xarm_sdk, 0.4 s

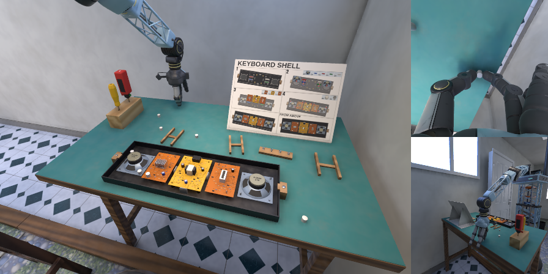R 893 217 24, 0 0 -100, 89 46 0, 11, tips 0 -18 176, 30 119 162, 0 16 178, -30 119 162. Base. Camera 87 -413 523, 69 41 -60, 48 -88 -4
arm.set_servo_cartesian([892.9, 216.7, 23.8, 180.0, 0.2, 117.5])
arm.set_gripper_position(60)
arm.move_thumb(0.0, -18.0, 175.7)
arm.move_index(30.3, 119.3, 161.8)
arm.move_middle(0.0, 16.1, 178.0)
arm.move_ring(-30.3, 118.8, 162.1)
base.move(0.0, 0.0, 0.0)

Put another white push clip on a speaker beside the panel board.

arm.set_servo_cartesian([885.7, 207.9, 53.5, 179.9, 0.2, 117.5])
arm.set_gripper_position(0)
arm.move_thumb(0.0, -15.8, 175.1)
arm.move_index(30.3, 119.3, 162.2)
arm.move_middle(0.0, 12.6, 177.3)
arm.move_ring(-30.3, 119.8, 161.2)
